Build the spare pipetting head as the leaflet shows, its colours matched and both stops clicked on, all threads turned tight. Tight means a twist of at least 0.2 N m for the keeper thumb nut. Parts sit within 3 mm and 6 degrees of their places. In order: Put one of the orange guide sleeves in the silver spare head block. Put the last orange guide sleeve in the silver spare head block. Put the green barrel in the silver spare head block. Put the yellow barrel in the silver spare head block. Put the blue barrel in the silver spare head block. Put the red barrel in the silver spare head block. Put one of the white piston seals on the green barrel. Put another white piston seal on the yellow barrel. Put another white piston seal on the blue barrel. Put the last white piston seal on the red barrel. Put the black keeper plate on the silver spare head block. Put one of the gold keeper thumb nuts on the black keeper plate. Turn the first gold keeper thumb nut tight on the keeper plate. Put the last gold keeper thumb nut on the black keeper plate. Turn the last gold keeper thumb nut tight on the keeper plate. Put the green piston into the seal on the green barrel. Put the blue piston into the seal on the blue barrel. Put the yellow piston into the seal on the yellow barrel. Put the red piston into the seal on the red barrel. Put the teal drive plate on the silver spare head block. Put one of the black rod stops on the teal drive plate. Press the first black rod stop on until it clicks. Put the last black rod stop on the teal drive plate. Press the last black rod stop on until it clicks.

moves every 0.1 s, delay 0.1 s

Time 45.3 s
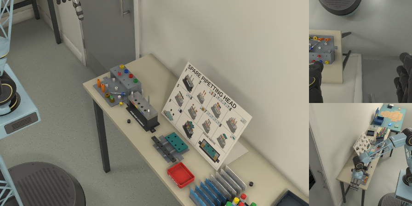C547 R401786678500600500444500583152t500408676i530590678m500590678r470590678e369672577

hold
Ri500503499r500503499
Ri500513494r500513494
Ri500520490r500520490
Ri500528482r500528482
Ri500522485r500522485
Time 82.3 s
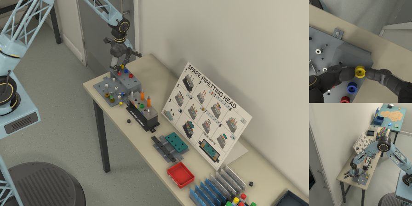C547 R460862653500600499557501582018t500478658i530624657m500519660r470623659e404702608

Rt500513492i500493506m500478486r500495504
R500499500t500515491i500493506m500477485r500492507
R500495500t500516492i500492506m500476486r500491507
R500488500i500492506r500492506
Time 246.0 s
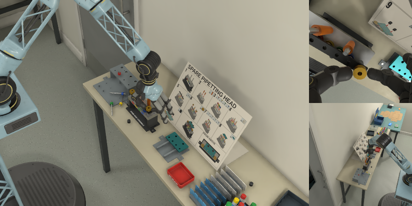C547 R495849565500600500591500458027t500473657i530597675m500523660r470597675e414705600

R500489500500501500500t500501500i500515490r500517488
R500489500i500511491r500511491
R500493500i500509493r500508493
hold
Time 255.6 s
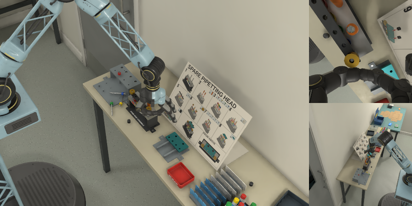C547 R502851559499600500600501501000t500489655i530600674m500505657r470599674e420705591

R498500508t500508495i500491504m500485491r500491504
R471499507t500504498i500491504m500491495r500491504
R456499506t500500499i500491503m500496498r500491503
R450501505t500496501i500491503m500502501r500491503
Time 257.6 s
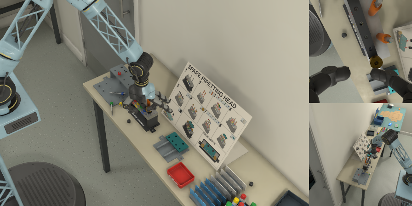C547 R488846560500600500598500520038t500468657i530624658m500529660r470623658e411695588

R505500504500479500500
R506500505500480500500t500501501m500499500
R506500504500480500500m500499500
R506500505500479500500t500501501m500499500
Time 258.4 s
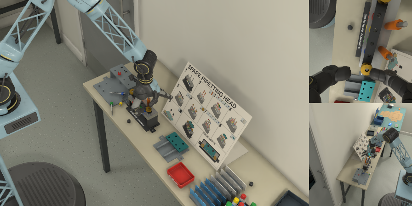C547 R493846564500600500571500570034t500470658i530625657m500527660r470624657e413695582

R505500503500481500500
R504501504500483500500
R504503503500488500500
R503505502500492500500
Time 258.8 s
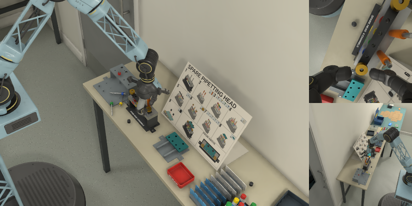C547 R495846565500600500551500586033t500471658i530625657m500527660r470624657e414695579

R501509501
R500510500
R500508499
hold
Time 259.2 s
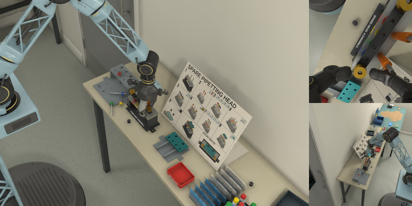C547 R495850566500600500547500588032t500471658i530625657m500527660r470624657e416696579

R500500500
hold
Rt500499500
Rt500503500m500496500
Rt500504500m500495500
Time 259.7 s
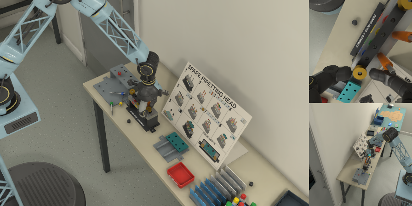C547 R495850566500600500547500588033t500471658i530625657m500527660r470624657e417697579

Rt500505500m500495500
Rm500495500
Rt500503500m500495500
Rt500498500m500498500
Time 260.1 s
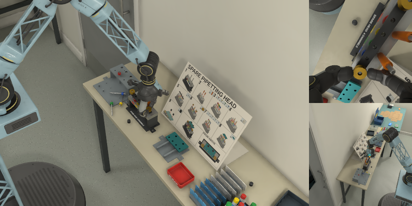C547 R495850566500600500547500588024t500475658i530625657m500522660r470624657e417697579

Rt500505497i500498502m500490495r500497503
Rt500511493i500494505m500481489r500493506
Rt500516491i500493506m500475484
Ri500492506r500492506
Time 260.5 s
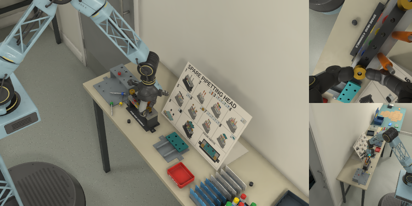C547 R495850566500600500547500588019t500476657i530621660m500519659r470621661e417697579

R499499500500509500500t500517492i500492506m500475485r500492506
R500499500500523500500t500516492i500492506r500492506
R500499500500534500500i500492505r500492505e497505518
R500499500500538500500i500492505r500492505
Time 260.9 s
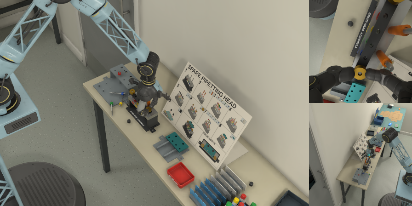C547 R495850566500600500563500577018t500477657i530612667m500519659r470612667e417697580

R500499500500539500500i500492505r500492505
R500499500500538500500i500492505r500492505
R500499500500538500500i500492504r500493504e497507520
R500499500500538500500
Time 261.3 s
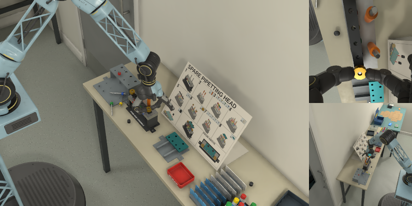C547 R495850566500600500594500534018t500477657i530603673m500519659r470602673e416700588

R500499500500538500500
R500499499500538500500i500496502m500474485r500498501
R500499500500529500500e497507517
R500499500500515500500
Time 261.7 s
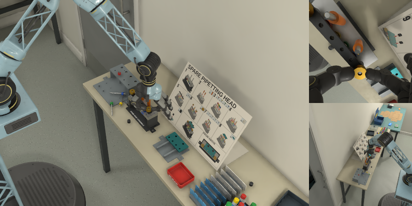C547 R495850565499600500599501483019t500477657i530597675m500519659r470599675e415703595

hold
hold
Rt500515492m500475485r500499500
Rt500507497m500487494
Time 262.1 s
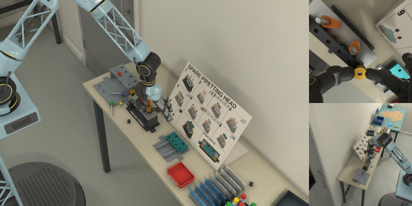C547 R495850565500600500597500477019t500477657i530595676m500519660r470598675e415704597

Rt500499500m500499500r500501500
Rm500500501r500501500
Rm500500499
Rt500500499m500500499
Rt500499499m500501499
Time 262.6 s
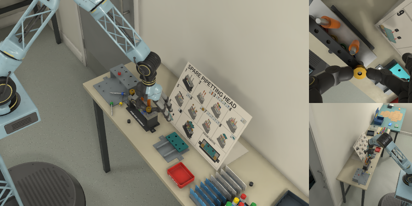C547 R495850565500600500597500477023t500475658i530595676m500521661r470598675e415704597

Rt500495500i500504498m500505499r500503498
Rt500495500i500516491m500506499r500514492
Ri500520488m500505500r500516490
Rt500499500i500520487m500502500r500515490
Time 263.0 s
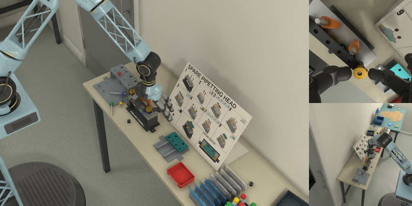C547 R495850565500600500597500476032t500471657i530603672m500526659r470606671e415704598

R500500500500488500500t500501500i500515489
R500500500500468500500i500511492r500508494
R500500500500454500500
R500500500500449500500i500504497r500506496
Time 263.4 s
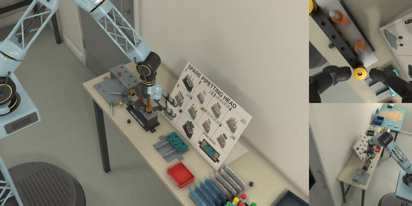C547 R495850565500600500600500504033t500471657i530622659m500527660r470615665e415703595

R500500501500448500500r500505496e502490477
R500499500500448500500r500506494
R499499501500461500500
R500499500500481500500r500503497
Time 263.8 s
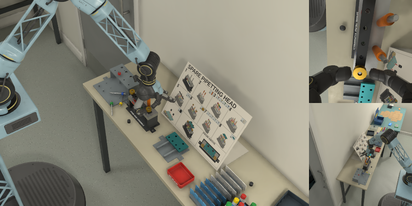C547 R495850566500600500573500568032t500471657i530625657m500527660r470621660e417699585

Rr500505496
R500500500500500500500r500505496
Rr500505496
Rr500501499
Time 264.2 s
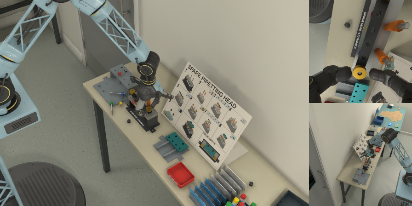C547 R495850566500600500567500575032t500471657i530624657m500527660r470624658e417698582

Rt500502500m500498500
Rt500505500m500496500
R500500500m500496500
Rm500496500
Rt500503500m500496500
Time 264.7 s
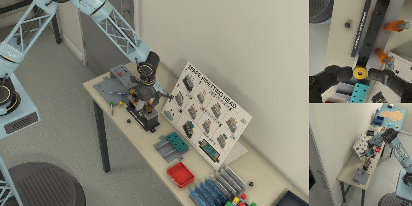C547 R495850566500600500567500574026t500474657i530624657m500524660r470625657e417698582

Rt500498500m500496500
Rm500496500
Rt500502499i500499500m500495498r500499501
Rt500510496i500496503m500485492r500496504
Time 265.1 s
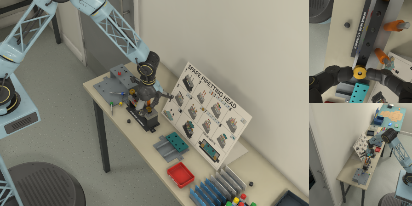C547 R495850566500600500567500574023t500474658i530624657m500520660r470625657e417698582

Rt500516492i500493506m500477486r500493506
R500500500500503500500t500516492i500493506m500476485r500491507
R500500500500517500500t500516492i500494504m500475485r500490507
R500499500500531500500i500494504r500493505
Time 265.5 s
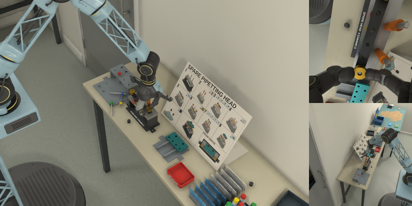C547 R495850566500600500569501572018t500477657i530615666m500519659r470614666e417698582

R500500500500538500500r500497502e497507520
R501500499500540499500i500493505
R500501499500540499500
R501501498500537500500
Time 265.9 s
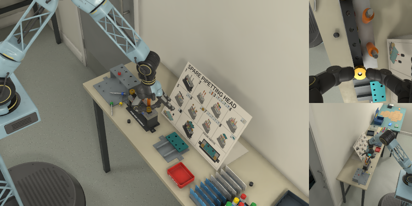C547 R495850566500600500596500529019t500477657i530608670m500520660r470605672e416700589

R501501497500524500500i500501499m500473484r500503498
hold
hold
R500501498500503500500
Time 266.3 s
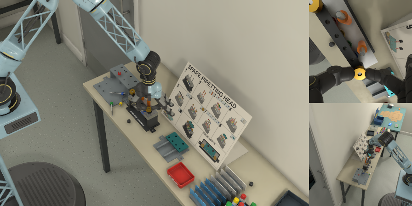C547 R495850566500600500600500502018t500477657i530604673m500519659r470605672e415702594

R500501497500515500500e500505509
R500501497500526500500
R500502498500522500500
hold
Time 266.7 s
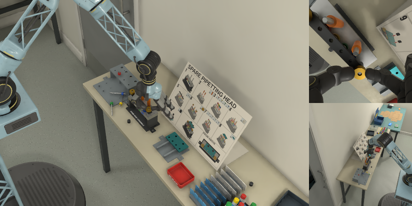C547 R496849566500600500598500480018t500477657i530603673m500519660r470605672e415703597

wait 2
Rt500508496i500503498m500486493r500501499
Rt500499500i500501500m500499500r500501500
Rm500500501
Rt500499500m500501500r500502499
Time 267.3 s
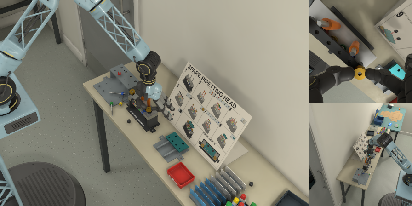C547 R496849566500600500597500477019t500476657i530603674m500519660r470604673e415704597

Rm500501500
Rt500499500m500501499
Rt500495500i500503499m500506499r500503498
Rt500494501i500512492m500507500r500510493
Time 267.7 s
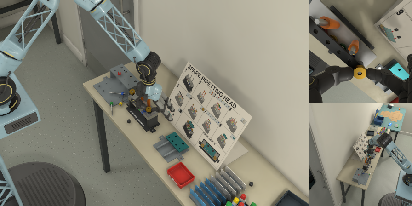C547 R496850565500600500597500476023t500475657i530603673m500521660r470606672e415704598

Rt500494501i500512492
Rt500498501i500508494m500502500r500509494
R500499500500489500500t500501500i500510492r500507495
R500499500500470500500i500509492m500499500r500505495
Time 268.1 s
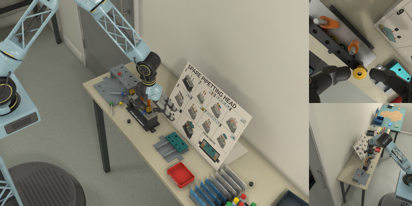C547 R496850565500600500597500476034t500469658i530614666m500527660r470615665e415704598

R500499500500455500500t500502500i500509492r500505495e502489478
R499500500500449500500i500505496r500507494
R499500501500448500500i500505496
R500500500500448500500e503491475
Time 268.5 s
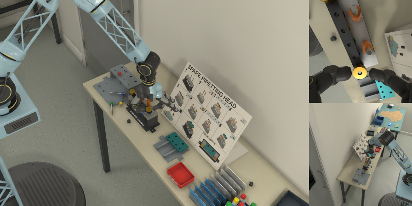C547 R495850566500600500596500528032t500471658i530618663m500526660r470621660e416701590

R500499500500459500500i500505496
R500500501500479500500
hold
R500500500500500500500i500502498
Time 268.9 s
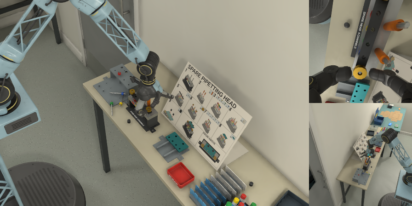C547 R495850566500600500567500574032t500471658i530623658m500526660r470625657e416698582

hold
Rt500502500i500502498m500498500
Rt500505500m500495500
hold
Rt500504500m500495500
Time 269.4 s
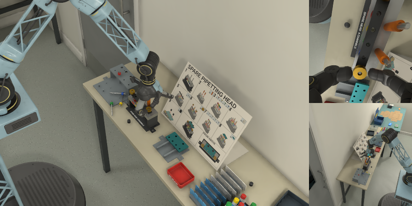C547 R495850566500600500567500574027t500474658i530622659m500524660r470625657e416698582

Rt500498500m500495500
Rt500498500m500499500
Rt500505497i500501499m500491495r500498502
Rt500512494i500497502m500481489r500495505
R500500499500502500500t500517491i500493505m500475484r500492507
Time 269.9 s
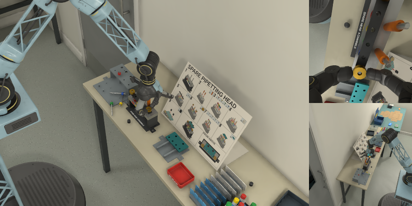C547 R495850566500600500567500574023t500474658i530622659m500520660r470625657e416698582

R500500499500515500500t500515492i500492506m500476486r500492507
R500499499500529500500t500516492i500494504m500475485r500492506
R500499500501538500500i500498502r500491506
R500499500501540500500t500515493r500493505e498508521
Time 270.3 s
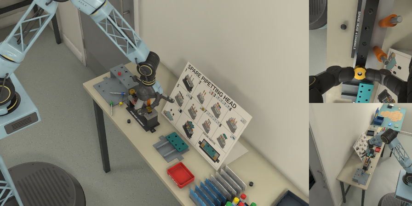C547 R495850566500600499580500560018t500477656i530609670m500519659r470616665e416699585

R501500499500540500500i500502499r500492505
R500500500500537500500r500492505
R500500502500525499500
Rm500475484r500495503
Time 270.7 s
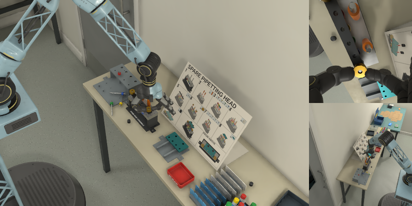C547 R495850564499600500599501511018t500477657i530609670m500518660r470606671e416702592

R500500504
R500500504500500500500
hold
hold
R500500504500514500500
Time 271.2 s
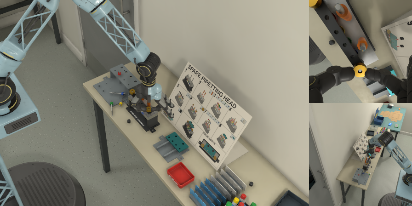C547 R495850564500600500600500502018t500477657i530607671m500518660r470601674e416702593

R500500504500526500500
R500500504500523500500
hold
hold
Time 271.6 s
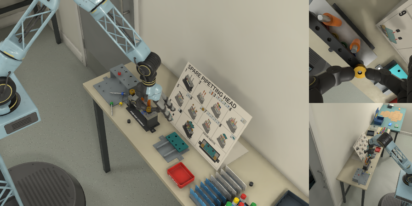C547 R495850565499600500598501478018t500477657i530607671m500519660r470601674e415704597

hold
Rt500508497i500501500m500486493
Rt500499500m500499500
Rm500500501
Rt500499500i500500501m500501500
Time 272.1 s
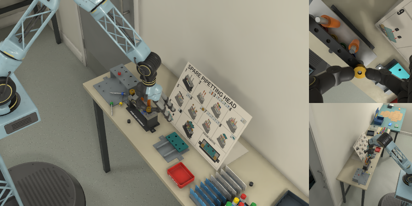C547 R495850565499600500597501477019t500476657i530607671m500519660r470601674e415704597

Rt500499500i500498502
Ri500499501m500501499
R500501500t500495500i500501499m500504499r500502499
Rt500494500i500510493m500507499r500512492
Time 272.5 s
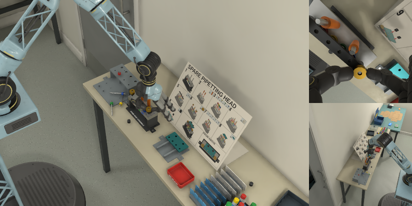C547 R495850565500600500597500476023t500475657i530606671m500521661r470601674e415704597

Rt500494501i500508495r500514491
Rt500498501i500515489m500503500r500514491
R499495500t500501500r500513490
R499486500t500502500i500509492m500499500r500509492
